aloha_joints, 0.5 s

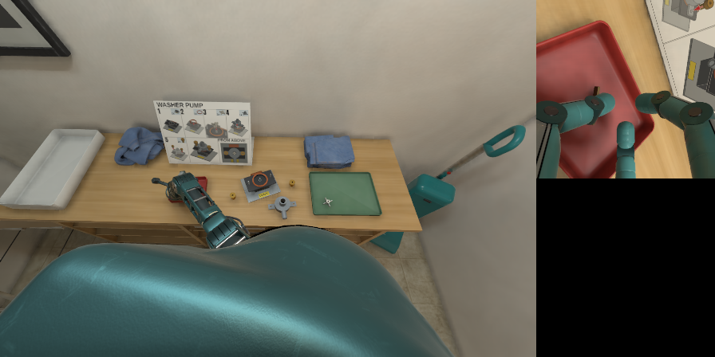R joints -66 28 59 24 -56 71, 332 531 61, 54 36 -76, 80 -51 33, 25, tips 0 -21 152, 17 10 152, -18 10 152. Torso joints 782. Base. Camera 91 29 840, 46 21 -87, 41 -91 0
[-1.152, 0.485, 1.024, 0.414, -0.974, 1.245, 0.17, 0.000, -0.021, 0.152, 0.017, 0.010, 0.152, -0.018, 0.010, 0.152, 0.782, 0.000, 0.000, 0.000]

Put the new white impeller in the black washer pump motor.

[-0.990, 0.209, 1.558, 0.391, -1.232, 1.319, 0.17, 0.000, -0.022, 0.153, 0.017, 0.010, 0.152, -0.019, 0.011, 0.152, 0.782, 0.000, 0.000, 0.000]
